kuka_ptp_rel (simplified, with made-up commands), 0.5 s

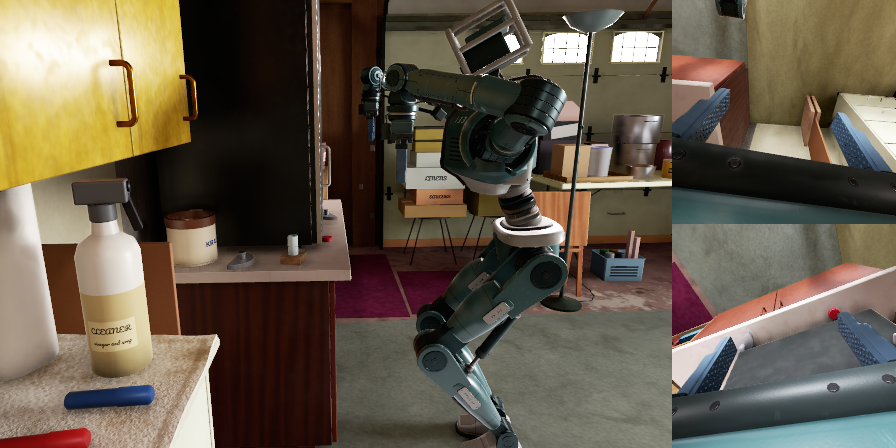R joints 145 59 -123 107 -61 99 -138, 388 -301 355, 0 0 -100, 0 100 0, 110. L joints 10 104 16 128 -63 100 -138, 286 347 311, 0 0 -100, 0 100 0, 110. Torso joints 308. Base. Camera 299 1428 462, 12 -96 -24, -99 -12 -1

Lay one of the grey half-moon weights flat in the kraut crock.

R: PTP_REL {A1 0.01, A2 -0.07, A3 0.02, A4 0.02, A5 0.03, A6 0.00, A7 0.07}
L: PTP_REL {A1 0.15, A2 -0.19, A3 -0.11, A4 -0.01, A5 -0.09, A6 0.14, A7 -0.02}
SET_base({forward 11.3, left -87.4, turn_left 3.00})
